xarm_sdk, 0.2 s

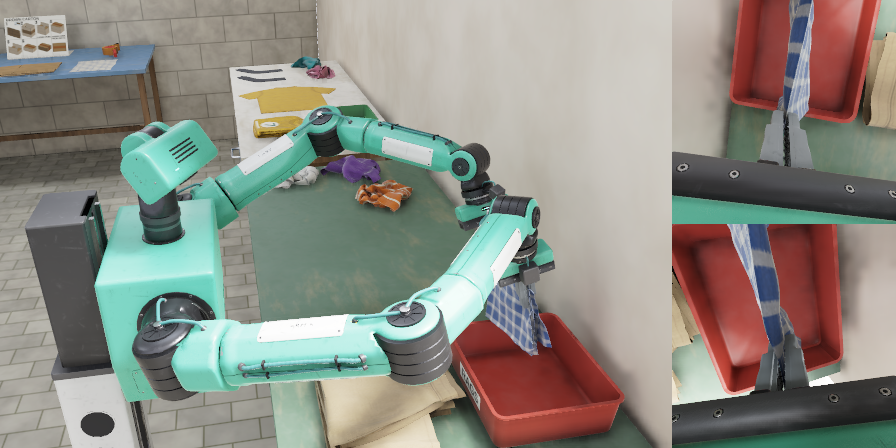R 750 -132 247, 26 7 -96, 97 -1 26, 4. L 744 17 274, 24 -33 -91, -97 1 -26, 3. Base. Camera 213 -1139 968, 14 88 -45, 99 -17 -3
right.set_servo_cartesian([750.3, -131.6, 247.4, 164.8, -4.2, 90.8])
right.set_gripper_position(30)
left.set_servo_cartesian([743.6, 17.0, 273.9, -164.3, -18.2, -95.8])
left.set_gripper_position(24)
base.move(0.0, 0.0, 0.0)

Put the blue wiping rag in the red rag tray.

right.set_servo_cartesian([750.5, -131.3, 247.5, 164.7, -4.1, 90.7])
right.set_gripper_position(0)
left.set_servo_cartesian([743.7, 17.6, 273.8, -164.2, -18.2, -95.9])
left.set_gripper_position(18)
base.move(3.7, -33.0, 0.0)
